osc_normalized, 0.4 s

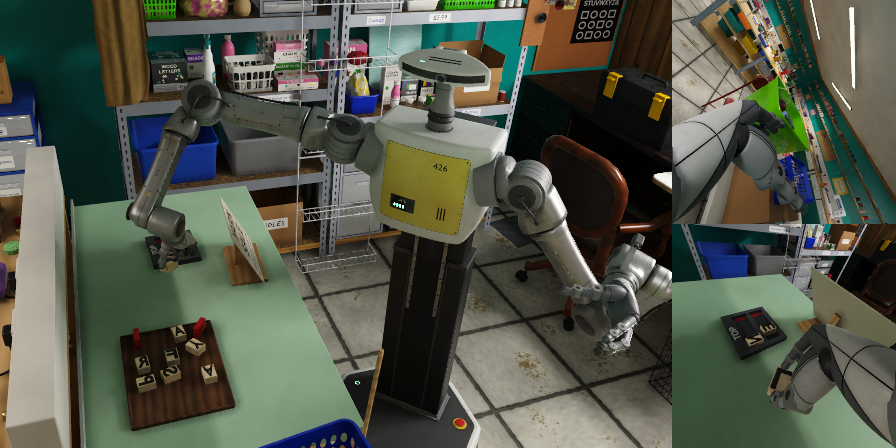R 344 -645 105, 11 -37 -92, -99 7 -14, 23, tips 14 22 134, 16 75 135, 7 48 67, -12 47 60. L 484 437 468, 74 -67 12, -67 -70 24, 104, tips 9 10 133, 25 -112 135, 6 -113 135, -11 -113 131. Base. Camera 1507 388 1199, -77 -35 -53, -44 90 6

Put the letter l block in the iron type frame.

[-0.570, -0.308, -0.056, -0.006, 0.059, -0.425, 0.84, 0.000, 0.005, -0.006, 0.000, 0.000, 0.000, 0.000, 0.000, 0.000, 0.000, 0.000, 0.000, 0.000, 0.000, 0.000, 0.000, 0.000, 0.000, -1.00, 0.000, 0.000, 0.000, 0.000, 0.000, 0.000, 0.000, 0.000, 0.000, 0.000, 0.000, 0.000, 0.000, 0.000, 0.000]
